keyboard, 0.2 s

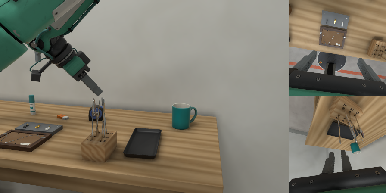R -142 181 765, 56 76 32, -47 -3 88, 18. L -419 109 923, 0 100 0, 98 0 -22, 110. Camera 1268, 0 25 97, 100 -1 0

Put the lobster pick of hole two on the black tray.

R> a9 f6 w11 i3 e4 l2 L> a1
